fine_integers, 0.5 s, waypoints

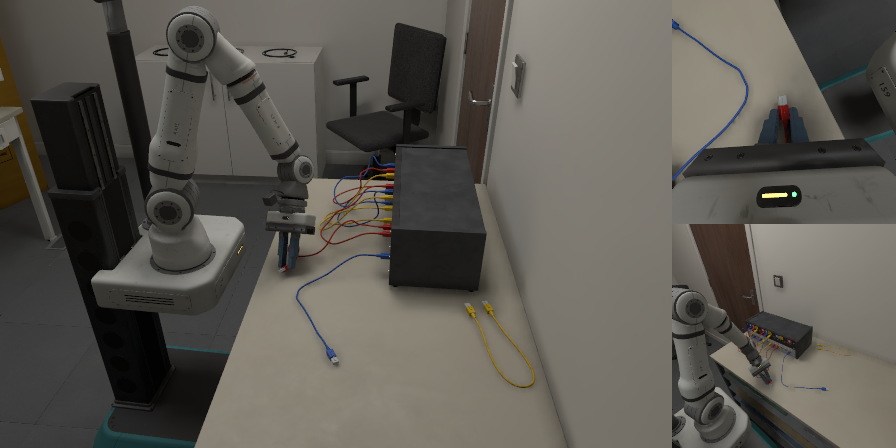R 350 -56 22, -2 -54 -84, -94 29 -16, 16. Base. Camera 629 -1067 745, -13 85 -51, 99 15 -1
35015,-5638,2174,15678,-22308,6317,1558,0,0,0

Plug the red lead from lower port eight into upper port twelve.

37972,-5065,7621,20619,-18123,5471,35,-2,1,0
